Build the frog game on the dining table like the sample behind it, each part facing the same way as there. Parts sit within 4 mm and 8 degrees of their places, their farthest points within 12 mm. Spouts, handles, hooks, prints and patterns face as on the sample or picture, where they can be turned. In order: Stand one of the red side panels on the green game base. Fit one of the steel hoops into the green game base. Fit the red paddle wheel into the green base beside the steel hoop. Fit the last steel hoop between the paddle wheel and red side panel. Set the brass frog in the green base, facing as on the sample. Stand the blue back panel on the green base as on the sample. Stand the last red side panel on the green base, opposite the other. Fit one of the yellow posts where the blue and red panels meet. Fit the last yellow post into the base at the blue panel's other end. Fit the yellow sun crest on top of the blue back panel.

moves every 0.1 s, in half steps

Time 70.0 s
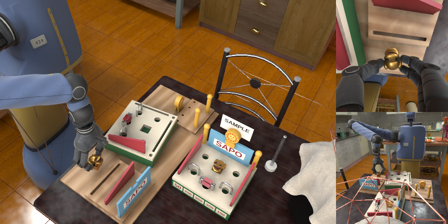C548 R438764426501600499445500416040t500468677i515530678m485531678e344643385

R506464508500536500500e500486506
R508464509500536500500e500488506
R509466511500536500500
R511466509500536500500
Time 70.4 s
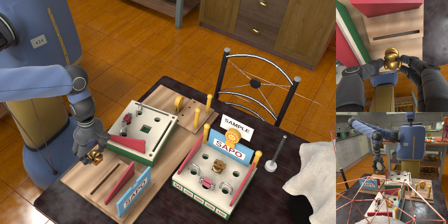C548 R440757427501600499424500435040t500468677i515530678m485531678e344639386

R514468512500538500500
R514468514500538500500
R516470516500536500500
R518472515500536500500e516486509
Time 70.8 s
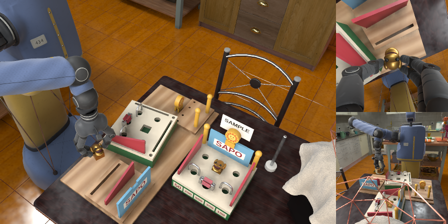C548 R443751429501600499408501460040t500468677i515530678m485531678e347637387

R520472517500536500500
R520472517500536500500
R519476518500534500500
R520478520500536500500e522488511
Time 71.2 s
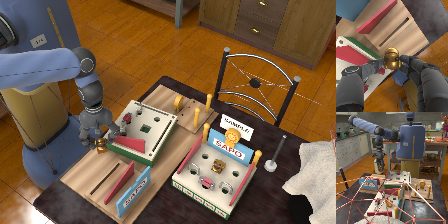C548 R447746433501600500401501487040t500468677i515530678m485531678e351634390

R523478519500536500500e523466522
R524478521500536500500e523464525
R522480521500536500500e523482517
R524482521498536499500e524494509
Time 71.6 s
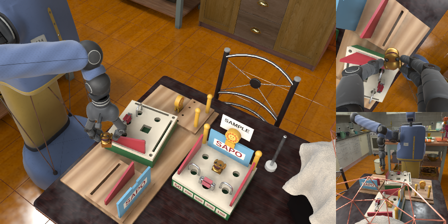C548 R453742437500600499401500516040t500468677i515530678m485531678e357627394

R526484519498536499500e525498508
R524486521500536500500e526502506
R525488523500536500500e526502506
R526488522500536500500e528502508
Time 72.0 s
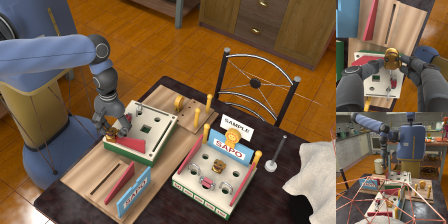C548 R459739441500600499410501543040t500468677i515530678m485531678e363626397

R526490522500536500500e528502508
R526492522500536500500e528504508
R526492522500536500500e528504508
R526492522498536499500e527488518
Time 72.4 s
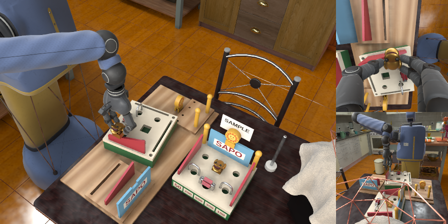C548 R465738445500600499425500566040t500468677i515530678m485531678e370626399

R528494523498538499500e526474525
R526494525500536500500e527484520
R526496522500536500500e528502510
R527500520501536498500e529510506
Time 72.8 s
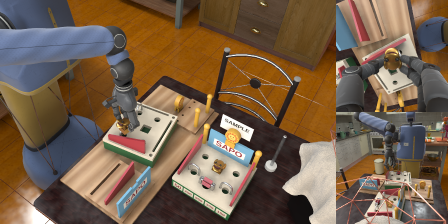C548 R470737449500600499444501583040t500468677i515530678m485531678e377622404

R527502520501536498500
R526502522498536499500
R525502523498536499500
R525504523500536500500
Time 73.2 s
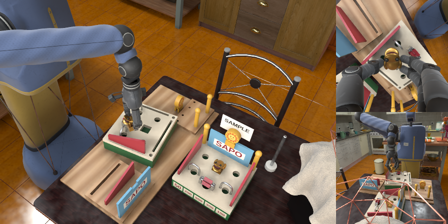C548 R476739453501600499470501595040t500468677i515530678m485531678e383624406

R524506521500536500500
R524508521500536500500
R524510521500536500500e529516509
R524512521500536500500e529516509
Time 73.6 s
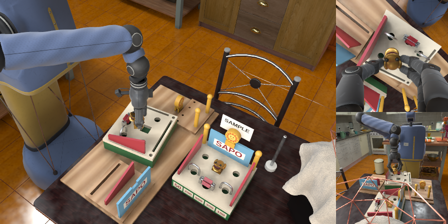C548 R483742458500600499502501600040t500468677i515530678m485531678e390627408

R523516519498536499500e529520506
R520518517498536499500e527524502
R516520516501536498500e524526499
R512522513501534498500
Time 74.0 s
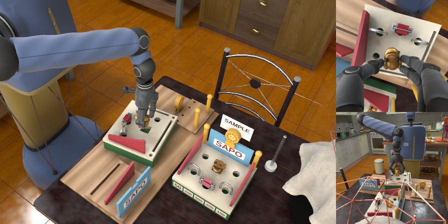C548 R488746461500600499530501595040t500468677i515530678m485531678e397631409

R508522509500532500500
R508520506500528500500
R503516505500520500500
R500510503498514499500
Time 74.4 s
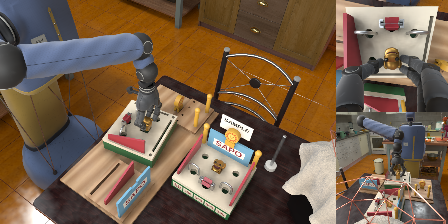C548 R489751462500600499548501588040t500468677i515530678m485531678e400636409

R500502503498510499500
R499500504
hold
hold
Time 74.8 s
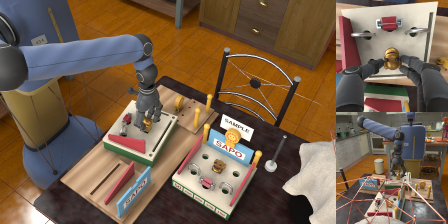C548 R489753462500600499553501585040t500468677i515530678m485531678e400637408

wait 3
R499496502502500501500
R497500500503502503500
hold
R499498502502500501500
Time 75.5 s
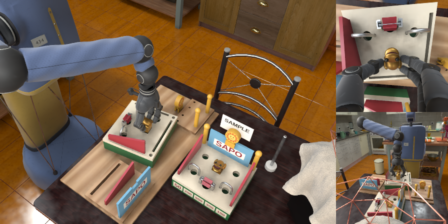C548 R489753462499600500554500584040t500468677i515530678m485531678e400638408

R499498502
R499504502
R499508504
R499508504
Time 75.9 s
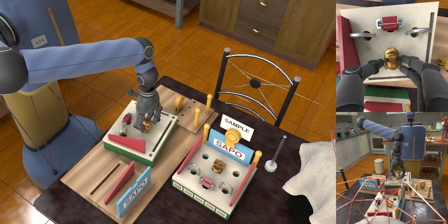C548 R489755462499600501554500584040t500468677i515530678m485531678e400639407

R500506503
R500506503e503504500
R497508503e503504500
R497508503
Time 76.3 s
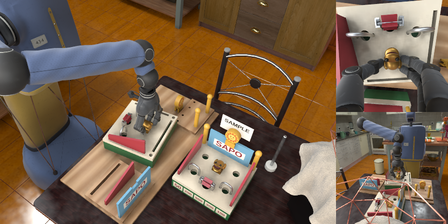C548 R489757462499600501554500584040t500468677i515530678m485531678e401640408

R499506502
R500506503
R500508503
R499496502
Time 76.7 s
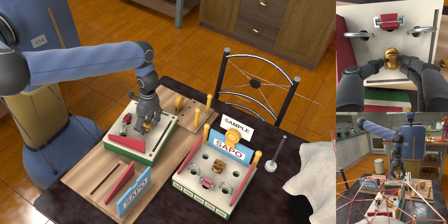C548 R489758462499600501554500584039t500468676i515530678m485531678e401641407

hold
hold
hold
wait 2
R500498503t500511497i500492498m500492498
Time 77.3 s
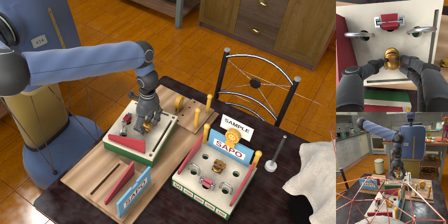C548 R489758462499600501554500584039t500468676i515530678m485531678e401640407

R500498503500498500500t500504499i500497499m500497499
Rt500499500i500501500m500501500
R500498503500502500500t500498500i500502500m500502500
Rt500497500i500503500m500503500
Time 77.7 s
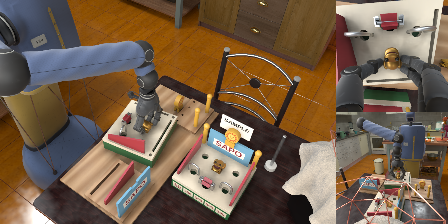C548 R489758462499600501554500584043t500466677i515532678m485533678e401641407

Rt500496500i500504500m500504500
R497494503t500492500i500508500m500507500
R497488503500502500500t500494500i500506500m500505500
R500476500501508498500
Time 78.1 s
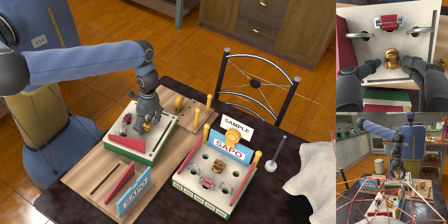C548 R489757462499600501555500583057t500459677i515539678m485539678e401640407

R500464497503514497500e481486495
R498452487503522497500e467460499
R495442478505528497500e457456495
R491440467507532495500e447480479
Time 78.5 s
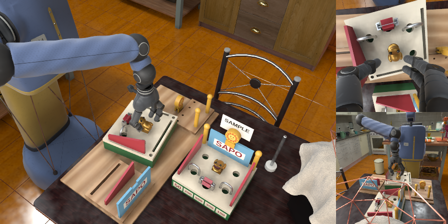C548 R489748459502600504567496574058t500459677i515539678m485540678e394633407

R489442451508536496500e442496469
R488452443507536498500
R488460440507536498500
R488466437508536496500
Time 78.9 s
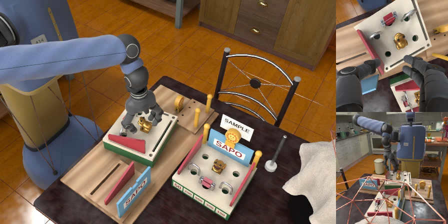C548 R486736444507599510587489549058t500459677i515539678m485540678e380633400

R486470433510536498500e443516468
R484476432508534499500e449514473
R486482430508534499500e452520473
R486486430510536501500e454524474
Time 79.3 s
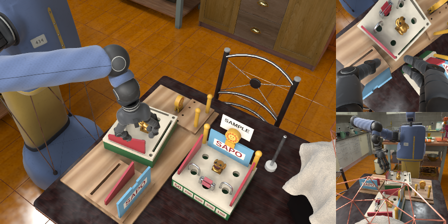C548 R483732428511598515596486522058t500459677i515539678m485540678e368636393

R484490429510534501500
R485492427510534501500
R486496430510534501500
R486502430510534501500e464526480
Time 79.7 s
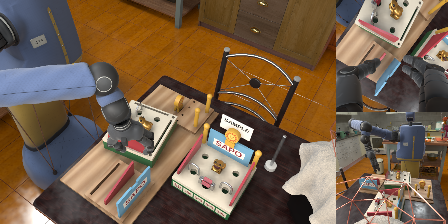C548 R480731414515597519599485498058t500459677i515539678m485540678e358642387

R485506427510536501500
R485510427512536502500
R486516430512534502500
R487522434510534503500
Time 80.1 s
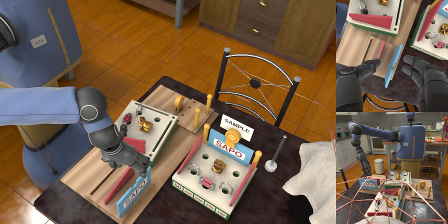C548 R476734395520595524594489467058t500459677i515539678m485540678e350648383

R489530438512532505500e485532487
R493536452512530505500
R496538468509526502500
R499534483507520501500
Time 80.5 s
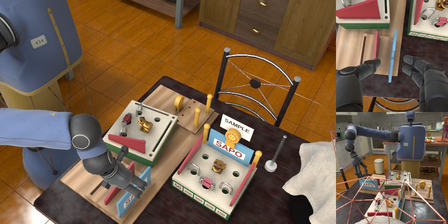C548 R475743385523593528585495447058t500459677i515539678m485540678e347656381

R498524493504514501500
R502514501503508500500
R502504504
hold
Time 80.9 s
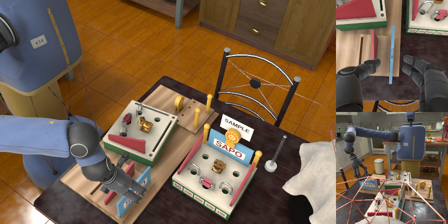C548 R475746385524593529582497442058t500459677i515539678m485540678e346659379

hold
hold
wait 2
R502514510t500505500i500495500m500495500
R507532516
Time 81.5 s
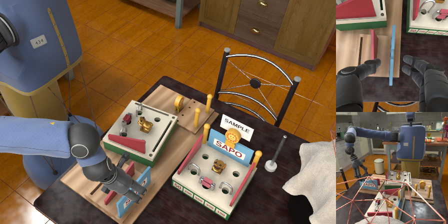C548 R476749386524593529582497443053t500461677i515537678m485538678e346660379

R509542518t500505500i500495500m500495500e511520496
R511542517t500505500i500495500m500495500e513518498
R507528514t500505500i500495500m500495500
R504512508t500505500i500495500m500495500
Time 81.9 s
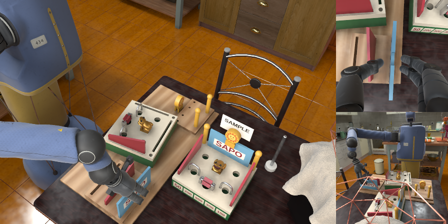C548 R478757388524593529582497443041t500467677i515531678m485532678e348664379

Rt500505500i500495500m500495500
Rt500505500i500495500m500495500
Rt500505500i500495500m500495500
Rt500505500i500495500m500495500
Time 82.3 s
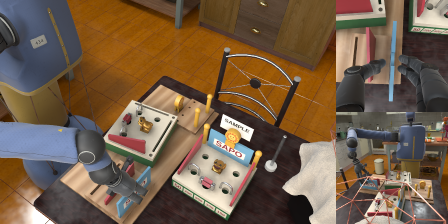C548 R478757388524593529582496443031t500473677i515526678m485527678e348664379

Rt500505500i500495500m500495500
Rt500505500i500495500m500495500
Rt500505500i500495500m500495500
Rt500505500i500495500m500495500
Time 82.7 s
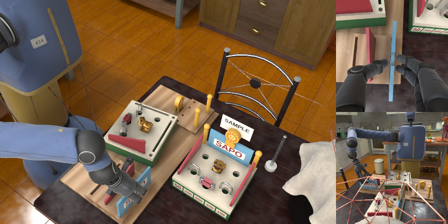C548 R478757388524593529582496443018t500479676i515520678m485520678e348664379

Rt500505500i500495500m500495500
Rt500505500i500495500m500495500
Rt500505500i500495500m500495500
Rt500505500i500495500m500495500
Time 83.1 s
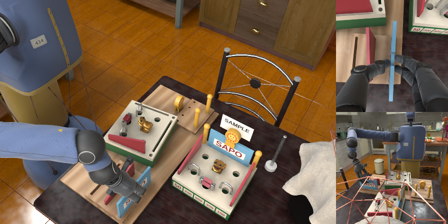C548 R478757388524593529582496443006t500485677i515514678m485514678e348664379

Rt500505500i500495500m500495500
Rt500501500i500499500m500499500
Rt500509496i500493497m500494497
Rt500517491i500487494m500487494
Rt500523488i500482492m500483492
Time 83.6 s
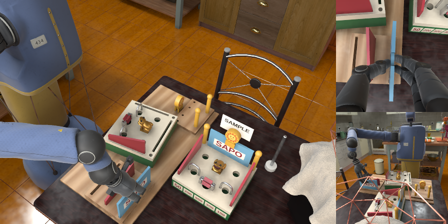C548 R478757388524593529582497443002t500487676i515513678m485513678e348664379

Ri500483492
Ri500482492m500483492
hold
Rm500483493
R499494504
R499486504
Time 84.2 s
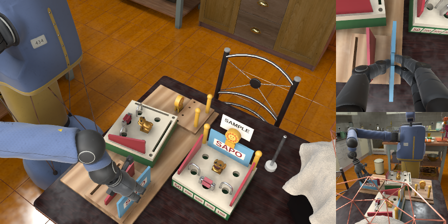C548 R478757389524593529582496443002t500488676i515512678m485512678e348664379

R500470503
R500456503
R505452504496490499500
R509456502491480498500
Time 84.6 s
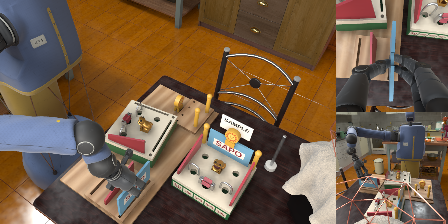C548 R479748389524593528585494447002t500488676i515512678m485512678e348660380

R513462503488472495500e528466513
R516466506487468494500e530466515
R518468510487468494500e534468516
R518470513487466497500
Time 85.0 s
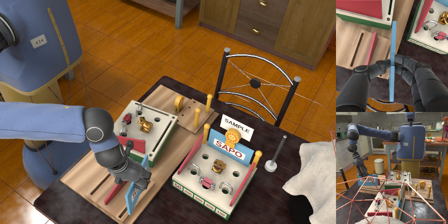C548 R482741389521595524594487470002t500488676i515512678m485512678e354652383

R518472515487466497500
R519474518487466497500
R519476521488466495500
R518476523488466495500
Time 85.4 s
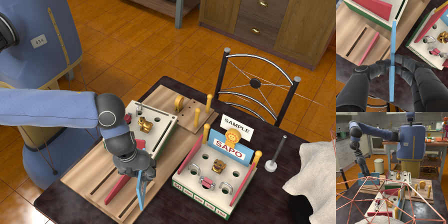C548 R486737393518596521598482497002t500488676i515512678m485512678e361646386

R518478525487466497500e532472521
R518480525488466498500e533470523
R519480527488466498500e534476521
R519482527488466498500e534478521
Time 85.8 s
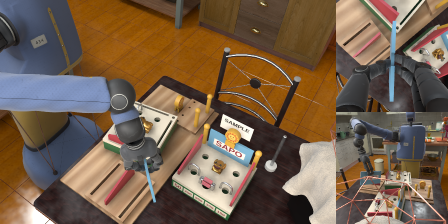C548 R491733398515598516595482525002t500488676i515512678m485512678e367639391

R517486530488466498500e532478521
R517484530491466498500e532478521
R517484530491466498500
R517488530490466499500
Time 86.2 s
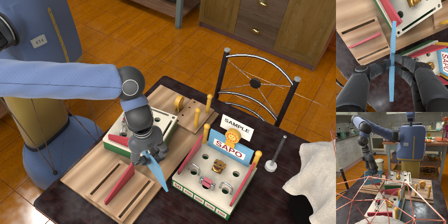C548 R495730404512599512585483551002t500488676i515512678m485512678e373633396

R515488531490466499500
R517488533490464499500
R514488533492464501500
R514490533492466501500e535478530
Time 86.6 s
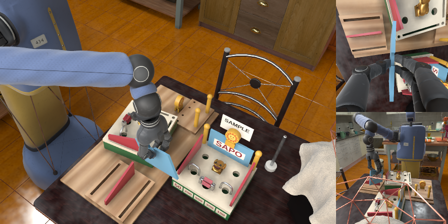C548 R498729410509599508567488573002t500488676i515512678m485512678e380628402

R514492533492466501500e534478531
R514492533492466501500e535482530
R513492532492464504500
R513492534492464504500
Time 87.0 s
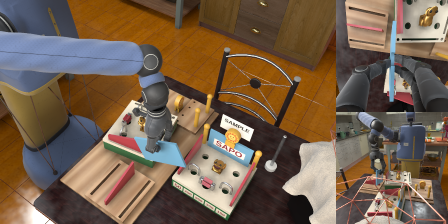C548 R501728417505600504545494589002t500488676i515512678m485512678e387623409

R513494534493466502500
R511494533493466502500
R511496533493464502500
R513496534493464505500e533482536
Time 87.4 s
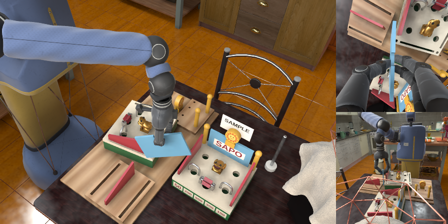C548 R504728424503600499519500598002t500488676i515512678m485512678e393619415

R512496536493466505500e535482540
R512496536493466505500e532486537
R509498533493466505500e530488533
R509496533496464505500e530488533
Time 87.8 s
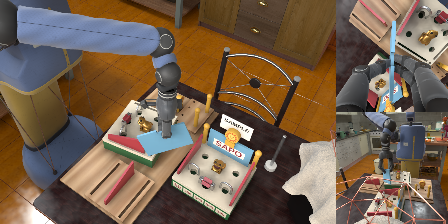C548 R507727431500600495492505600002t500488676i515512678m485512678e399614424

R507498535496464505500
R509500536495464506500
R509500536495466506500
R506502536496466507500
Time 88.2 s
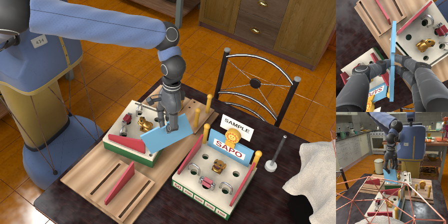C548 R509728438497600491465507593002t500488676i515512678m485512678e405611432

R504502535496464507500
R503502534496466507500e529510519
R502504535496466507500e528514516
R501506533496466507500
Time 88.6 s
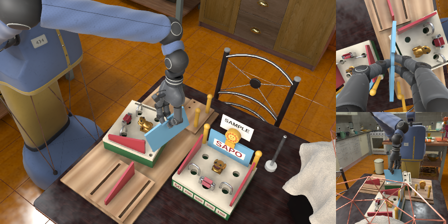C548 R509730445494599487441507580002t500488676i515512678m485512678e410610437

R499506536498464509500
R494508535497464510500
R491510532497466510500
R488512529498468509500
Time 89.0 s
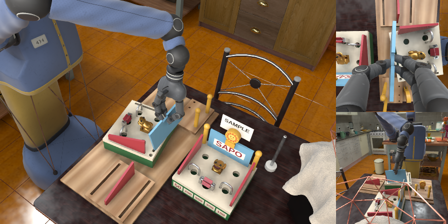C548 R508732452490598483421503561002t500488676i515512678m485512678e414608445

R486512522499470507500
R486508517499474507500
R487506512499480507500
R491504511499486504500
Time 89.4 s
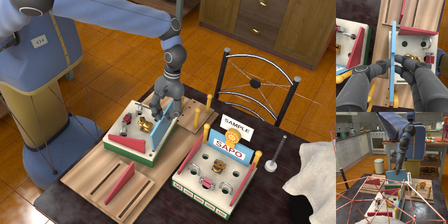C548 R505735454488597480411499546002t500488676i515512678m485512678e416607448

R495502506500492503500
hold
hold
hold
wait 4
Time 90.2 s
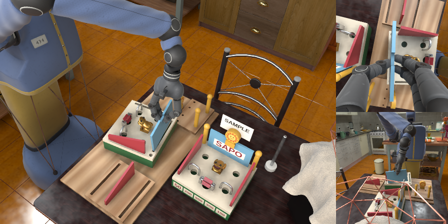C548 R505735455488597480410498544002t500488676i515512678m485512678e416607449

R500498503500500503500
R500502503
R500506503
R499506502
